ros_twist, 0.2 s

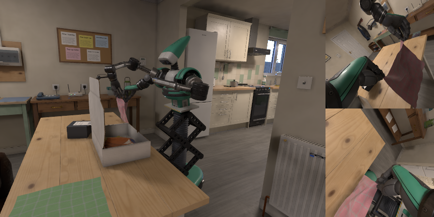R 496 -111 987, -30 43 -85, -14 -90 -40, 0, tips 14 48 122, 22 53 126, 5 48 125, -12 47 122, -28 49 109. L 489 106 997, 25 -23 -94, -71 62 -34, 0, tips 13 -48 124, 22 -51 126, 4 -48 126, -13 -47 122, -28 -49 109. Base. Camera 837 1292 1205, -46 -87 -21, -89 46 3

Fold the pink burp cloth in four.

right_twist: {linear: {x: 0.057, y: 0.002, z: -0.039}, angular: {x: -0.06, y: -0.18, z: 0.01}}
right_gripper: {position: 0.000}
right_thumb: {thumb_x: 0.000, thumb_y: 0.000, thumb_z: 0.000}
right_index: {index_x: 0.000, index_y: 0.000, index_z: 0.000}
right_middle: {middle_x: 0.000, middle_y: 0.000, middle_z: 0.000}
right_ring: {ring_x: 0.000, ring_y: 0.000, ring_z: 0.000}
right_little: {little_x: 0.000, little_y: 0.000, little_z: 0.000}
left_twist: {linear: {x: 0.057, y: -0.002, z: -0.039}, angular: {x: 0.00, y: 0.00, z: 0.00}}
left_gripper: {position: 0.000}
left_thumb: {thumb_x: 0.000, thumb_y: 0.000, thumb_z: 0.000}
left_index: {index_x: 0.000, index_y: 0.000, index_z: 0.000}
left_middle: {middle_x: 0.000, middle_y: 0.000, middle_z: 0.000}
left_ring: {ring_x: 0.000, ring_y: 0.000, ring_z: 0.000}
left_little: {little_x: 0.000, little_y: 0.000, little_z: 0.000}
cmd_vel: {linear: {x: 0.000, y: 0.000}, angular: {z: 0.00}}
